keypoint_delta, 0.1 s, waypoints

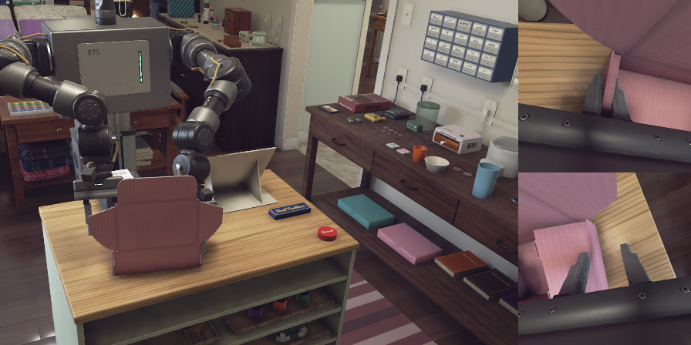R -320 674 1060, 14 91 -38, -96 3 -28, 44. L -99 743 1095, 15 85 -51, -96 0 -27, 9. Base. Camera 771, 3 43 90, 100 -7 0

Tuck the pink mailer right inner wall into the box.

R518509506519489484497491476 L497513499505498499496498497 B500500500
